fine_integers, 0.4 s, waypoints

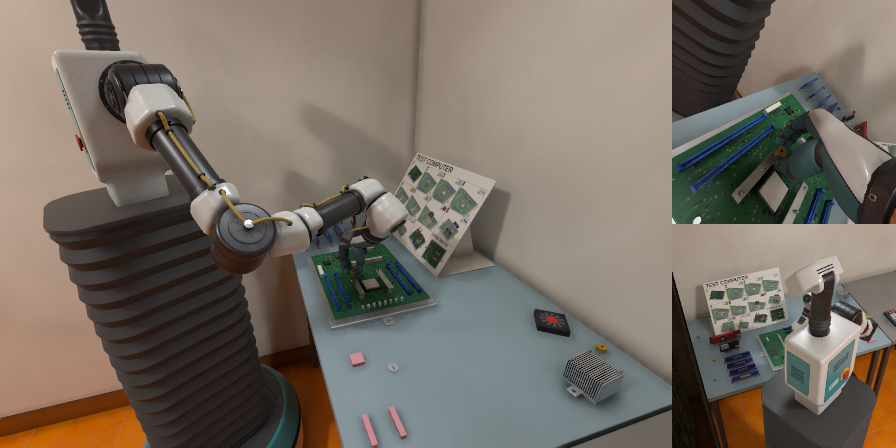R 346 -363 57, 0 4 -100, 7 100 4, 14, tips 15 33 124, 24 61 125, 7 62 126, -10 41 66, -21 39 60. Base. Camera -132 -881 510, 58 70 -41, 75 -66 -6
34634,-36329,5749,1059,31390,571,1351,1534,3276,12404,2407,6077,12517,675,6175,12564,-966,4061,6631,-2138,3929,5951,0,0,0

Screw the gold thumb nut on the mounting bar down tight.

34602,-36385,5633,7809,30324,449,1032,1537,3517,12328,2363,5799,12525,624,5843,12462,-968,4064,6647,-2081,3942,5891,1,0,-2
